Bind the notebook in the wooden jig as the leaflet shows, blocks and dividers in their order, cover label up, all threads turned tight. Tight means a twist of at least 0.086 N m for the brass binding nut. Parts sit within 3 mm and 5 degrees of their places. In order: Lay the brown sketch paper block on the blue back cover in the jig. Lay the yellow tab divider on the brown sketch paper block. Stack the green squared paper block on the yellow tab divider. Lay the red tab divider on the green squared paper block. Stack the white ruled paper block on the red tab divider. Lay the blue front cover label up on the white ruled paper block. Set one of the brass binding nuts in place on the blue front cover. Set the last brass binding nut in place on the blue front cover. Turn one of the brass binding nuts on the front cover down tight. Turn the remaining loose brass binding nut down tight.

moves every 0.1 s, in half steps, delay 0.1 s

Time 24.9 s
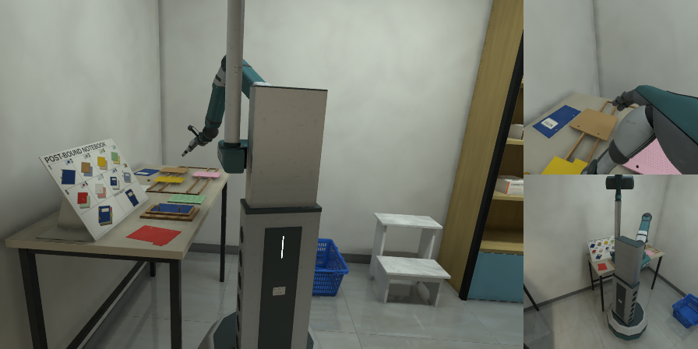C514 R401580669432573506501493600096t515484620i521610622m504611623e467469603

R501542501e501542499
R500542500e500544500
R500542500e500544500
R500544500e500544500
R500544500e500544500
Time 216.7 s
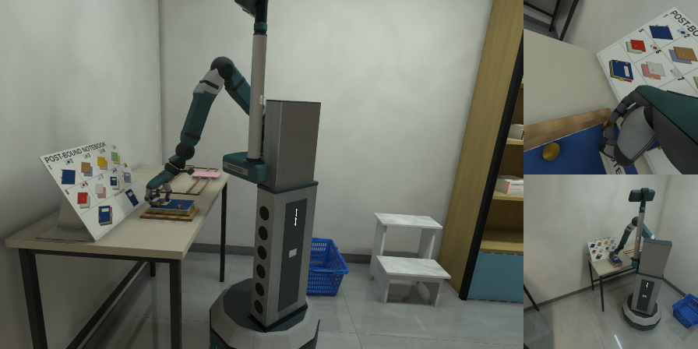C514 R405606536499600500416499445003t517534605i518559608m507545563e459475576

hold
R501512502
hold
hold
R501510502
R501506502
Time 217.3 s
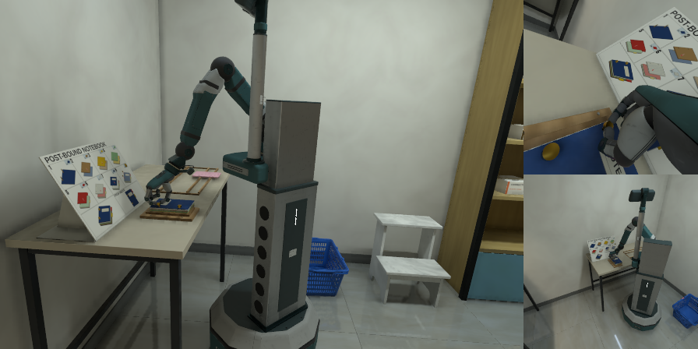C514 R405606536499600500416499445003t517534605i518558608m507545563e459474576

R501502502
R501498504t501502500i501494497
R504492505t501501500i501496498m500499501
R503486510t500502499m500499503
R503482512500502500500t500503498i501496498
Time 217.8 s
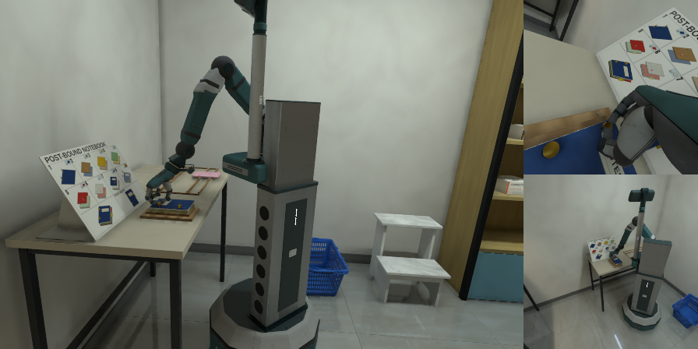C514 R405604537500600500416500445003t518533607i519557607m507544564e461473578

R503484512t500505498i501495498m500500501
R501488512500502500500
R500492508t500506497i501494497m500501498
hold
R501498502
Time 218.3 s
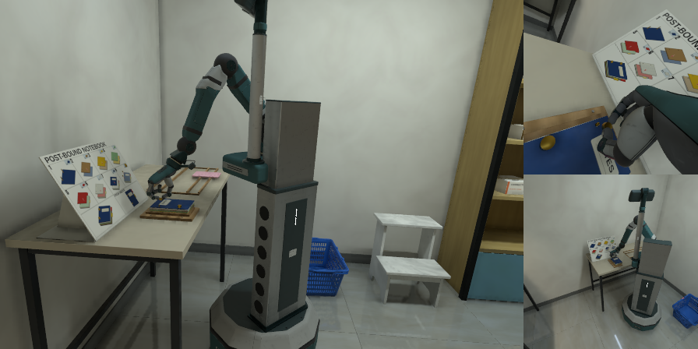C514 R406602539499600500416500446003t518533607i519557608m507545564e462471580

hold
hold
R499504498
R498506492
R497510488
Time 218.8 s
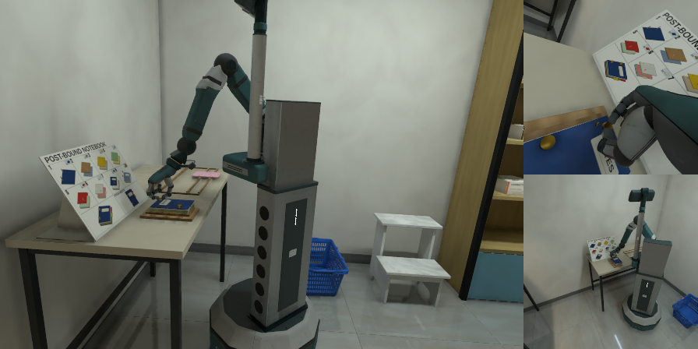C514 R406602539500600500416500446003t518533607i519557608m507545564e462471579

R496512486500498500500
R497512490
R498510494
R501510496
R501508498
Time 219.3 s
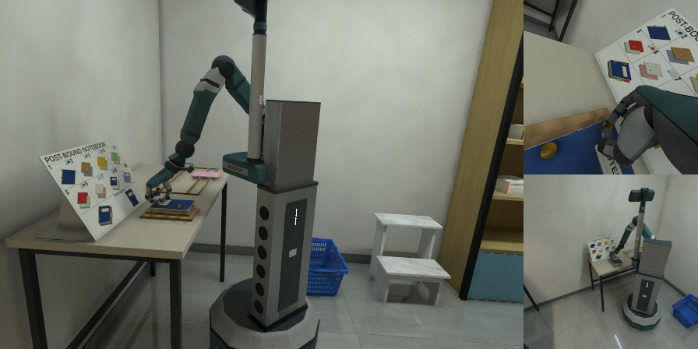C514 R405605537500600500416500445003t518533607i519557608m507545564e460474577

R500508500
R501508502
R500508500
R500508500
hold
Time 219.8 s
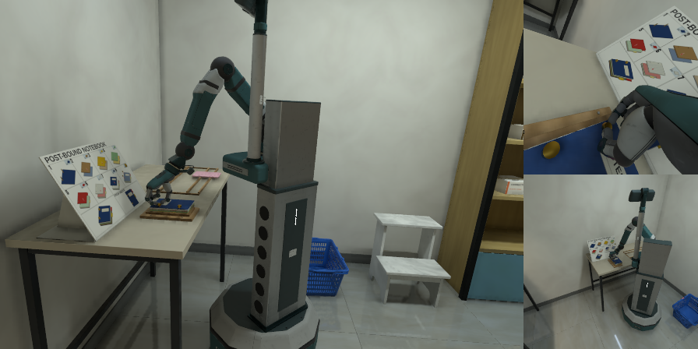C514 R405606536500600500416500445003t518533607i519557607m507545564e459475576

hold
R500504500503500495500
R500502500506500492500
R500502500509500487500
R499504498512500482500
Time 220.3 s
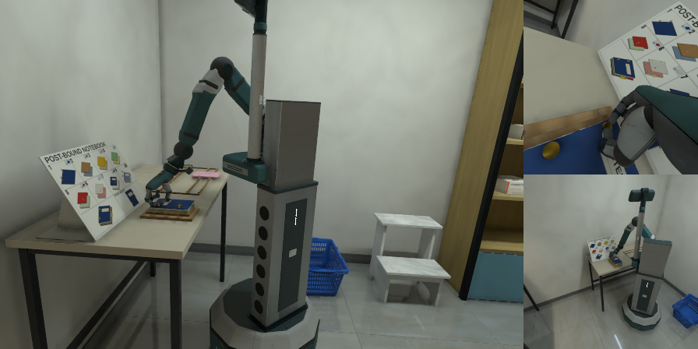C514 R405607536505600503416506445003t518533607i519557607m507545564e459475576

R498502499513500480500
R498502501513500480500t501507497i500495498m500500499
R498502501513500480500
R498502501513500480500
R498502501512500482500
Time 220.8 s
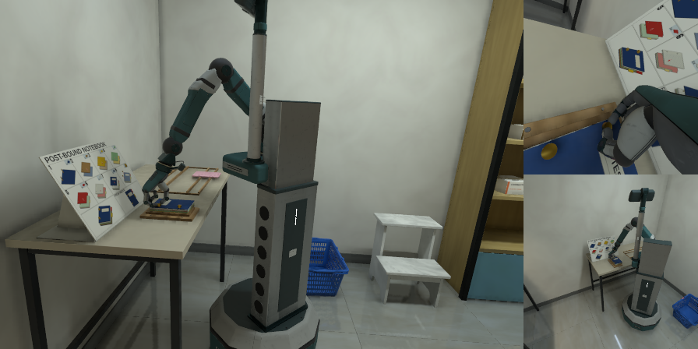C514 R405607537523596515419527447003t518533607i518557608m507545563e458477575

R500502500508500485500
R501502502506500492500
hold
hold
hold
Rt500503498i500497499
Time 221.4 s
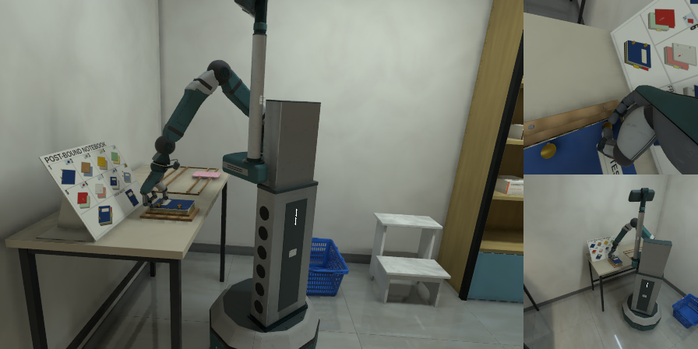C514 R405607537529594519422535449003t518533607i518557608m507545563e456478575

Rt499500500i500499500
Rt500498500i500502500
Rt500495501i499505500
Rt500494499i499510500m500499503
Rt500494499i499509500m500499507
Rt500498499i499508500m500498507
R500502500500500500500i499506501m500499507
Rm499500505
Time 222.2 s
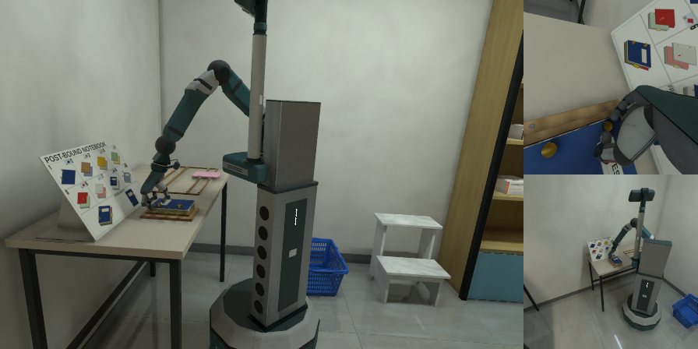C514 R405607537529594519422535449014t518526606i518566606m507543569e456478575

hold
R500500500t499501500i499503502
R499496498m500500501
R499490498500498500500
R500482500
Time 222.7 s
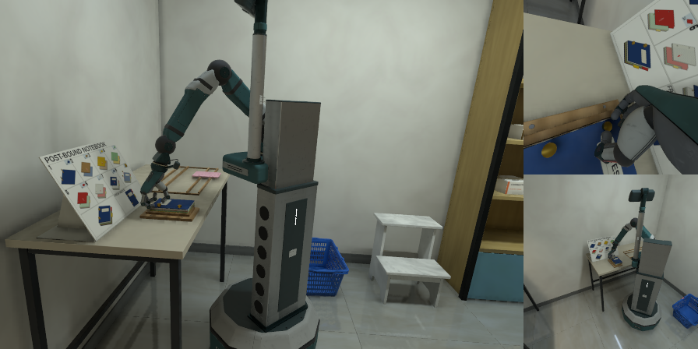C514 R405606537529594519422535449014t517527607i517569608m506543574e457477575

R500474500504488501500i500498500
R501472496509474502500i500497500
R500476492513454503500
R499480490518432504500i500498499
R501484489522416504500
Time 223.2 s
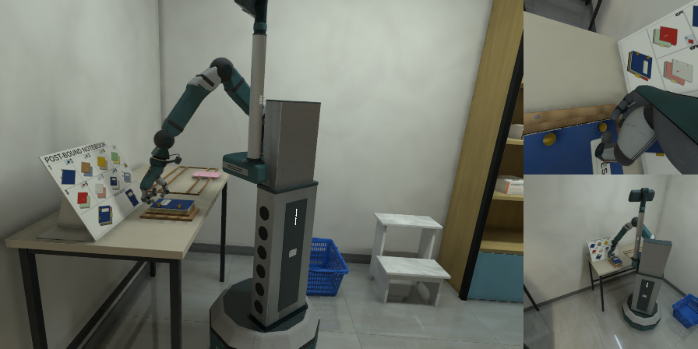C514 R405600536521592532436537433013t517527607i517568608m506543574e459475575

R503488489522408504500
R503490489522402504500
R504490491522400504500
R504490493520400505500
R503490495519400503500
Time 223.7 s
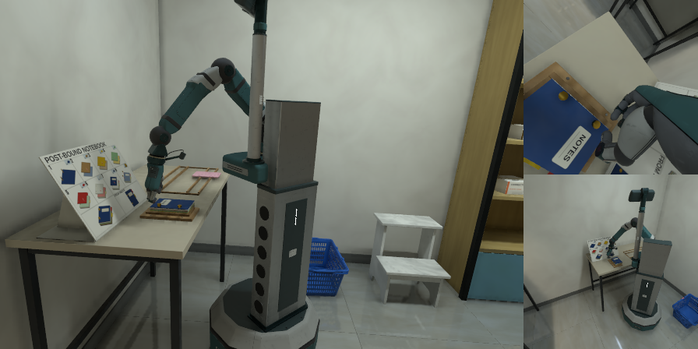C514 R404597534479584550503552414012t517528607i517567608m506543574e461476571

R503488497519400501500
R501488498517400502500
R500488500515398500500
R498488501515398500500
R496488501514400498500
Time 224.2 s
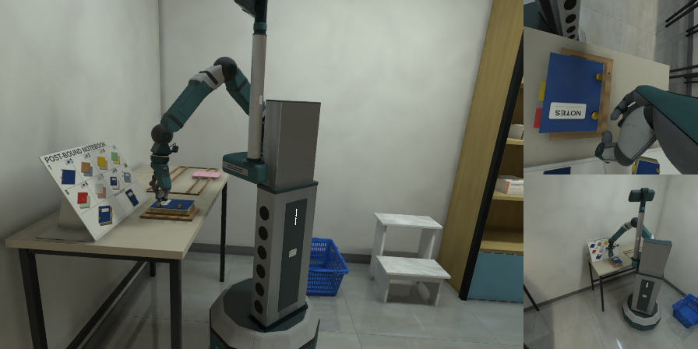C514 R403594532441577524565563457012t517528607i517567608m506543574e463474571

R494488502514400496500
R494488502511404495500
R492488500507416496500
R494490500505434496500
R496492501503454497500
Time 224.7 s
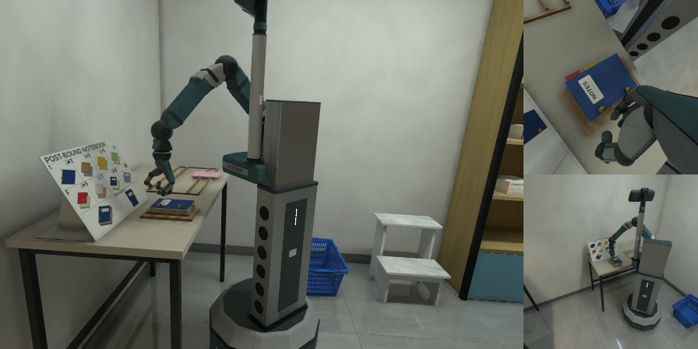C514 R401591531442579480575562524012t517528607i517567608m506543574e464473573

R498496501501472498500
hold
hold
hold
R500500500t500499501i500501502m500500501
R500500500500500500500t501493509i499509511m500501511
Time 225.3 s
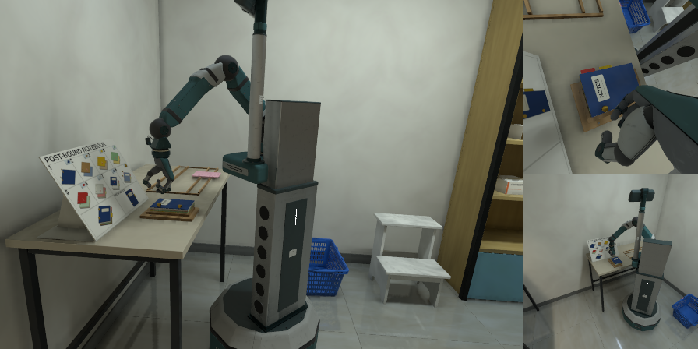C514 R401590530447580472570560538012t517528607i517567608m506543574e463473573

Rt501480517i498522517m499510532
Rt501471516i501530514m498538547
Rt500471509i504525506m498560539
Rt498478500i504514500m499553519
Rt497489498i504507499
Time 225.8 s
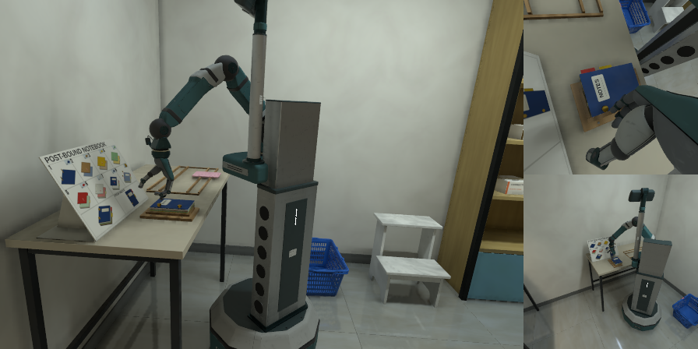C514 R401590530447580472570560538083t518496625i518600625m504587626e463473573

Rt498495498i502504499m500511499
hold
hold
hold
hold
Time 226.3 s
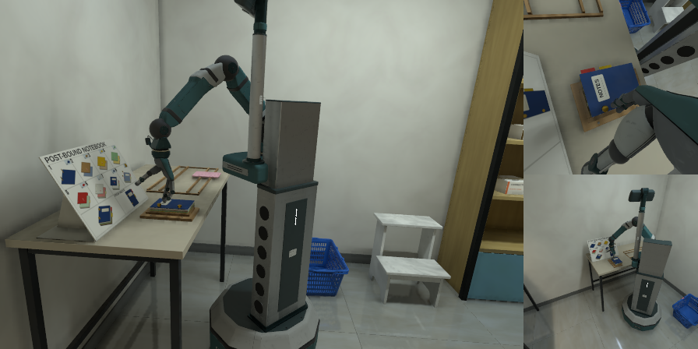C514 R401590530447580472570560538096t516488623i521605624m504607625e463473573

R491502505500502500500t500504502i500496501m500495500
R483506507500504500500
R477508508500504500500
R479510508500504500500
R487514506
R494516502
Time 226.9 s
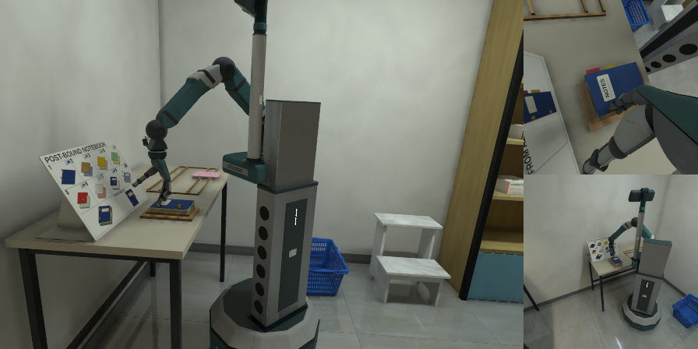C514 R397592532446580473572560536095t515492624i521602625m504602625e460476573

R498514499
R498514501500508500500
R494514510500548500500
R494512522499592502500m501501500
R497512528499616504500m501502500
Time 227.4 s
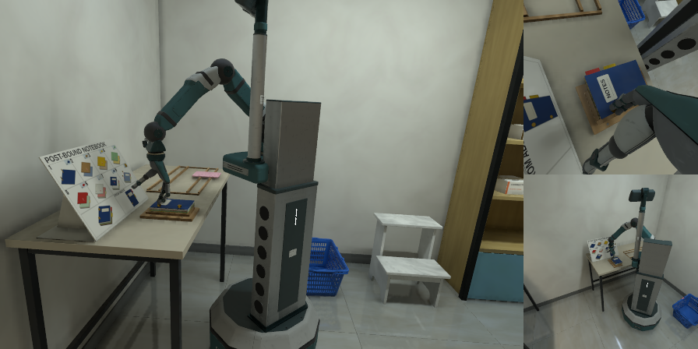C514 R396593534443581486578559520092t515492624i521599626m503600625e459477572

R502510531499622502500i500504499
R508510531499624502500m501503500
R516510529499624502500i499506499
R523510523499622502500i499507498m501503500
R528510517501622502500i499509498
